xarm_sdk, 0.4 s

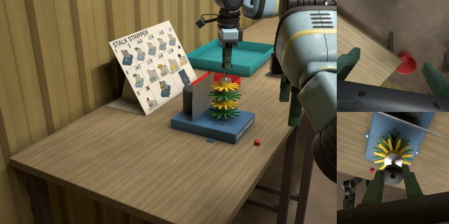R 547 -388 234, -1 0 -100, 12 -99 0, 32. L 429 57 287, 0 0 -100, 0 100 0, 110. Base. Camera 586 820 629, 11 -90 -42, -99 -12 -2
right.set_servo_cartesian([547.3, -388.3, 233.7, 179.8, 0.4, 6.9])
right.set_gripper_position(250)
left.set_servo_cartesian([428.7, 56.8, 286.6, 180.0, 0.0, -180.0])
left.set_gripper_position(850)
base.move(0.0, 0.0, 0.0)

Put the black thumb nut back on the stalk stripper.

right.set_servo_cartesian([549.5, -389.7, 231.9, 179.5, 0.1, 7.1])
right.set_gripper_position(1)
left.set_servo_cartesian([428.4, 56.7, 286.7, 180.0, 0.0, -180.0])
base.move(0.2, 0.0, 0.0)
